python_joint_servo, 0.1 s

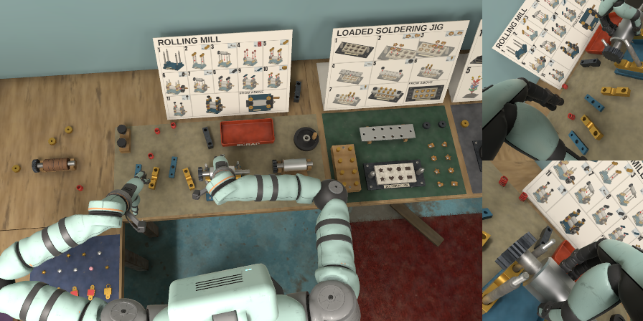R joints 73 28 -61 108 77 -124 126, 487 1 118, 0 -1 -100, 100 -2 0, 32, tips 13 16 104, 19 61 105, 3 61 105. L joints 57 88 -36 140 95 -81 75, 410 221 213, -1 0 -100, -94 34 1, 81, tips 13 10 103, 17 -86 105, 3 -89 105. Torso joints 227. Base. Camera 99 -22 1364, 32 -3 -95, -8 -100 1
right.servo_j([1.272, 0.492, -1.067, 1.893, 1.352, -2.166, 2.193])
right.gripper.move(0.032)
right.move_thumb(0.013, 0.016, 0.104)
right.move_index(0.019, 0.061, 0.105)
right.move_middle(0.003, 0.061, 0.105)
left.servo_j([0.994, 1.543, -0.636, 2.448, 1.651, -1.415, 1.318])
left.gripper.move(0.081)
left.move_thumb(0.013, 0.010, 0.103)
left.move_index(0.017, -0.086, 0.105)
left.move_middle(0.003, -0.089, 0.105)
torso.move(0.227)
base.move(0.000, 0.000, 0.000)

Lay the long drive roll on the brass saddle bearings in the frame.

right.servo_j([1.237, 0.485, -1.085, 1.886, 1.286, -2.126, 2.171])
right.gripper.move(0.017)
right.move_thumb(0.016, 0.045, 0.095)
right.move_index(0.017, 0.040, 0.098)
right.move_middle(0.003, 0.049, 0.101)
left.servo_j([0.991, 1.546, -0.634, 2.451, 1.650, -1.412, 1.318])
left.move_thumb(0.013, 0.010, 0.104)
left.move_index(0.018, -0.090, 0.104)
